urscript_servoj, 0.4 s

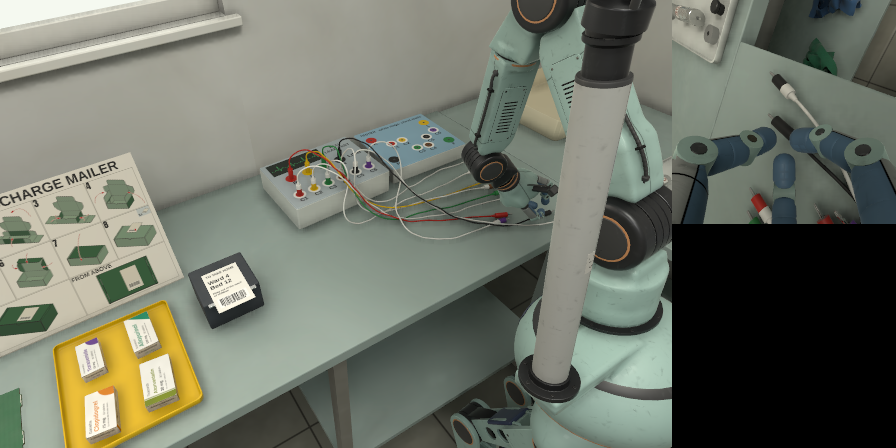R joints -2 22 143 -69 48 -9, 236 -163 53, -15 -70 -70, 14 69 -71, 13, tips 0 -15 145, 12 7 145, -12 7 145. Torso joints 269. Base. Camera -297 667 785, 67 -35 -65, -51 -86 -6
servoj([-0.0378, 0.3850, 2.4916, -1.2106, 0.8336, -0.1646])
rq_move(232)
set_thumb([0.000, -0.015, 0.145])
set_index([0.012, 0.007, 0.145])
set_middle([-0.012, 0.007, 0.145])
set_torso([0.269])
set_base([0.000, 0.000, 0.0000])

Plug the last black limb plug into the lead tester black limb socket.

servoj([0.0532, 0.4898, 2.4678, -1.3687, 0.7915, -0.0633])
rq_move(220)
set_thumb([0.000, -0.017, 0.146])
set_index([0.015, 0.009, 0.147])
set_middle([-0.016, 0.009, 0.146])
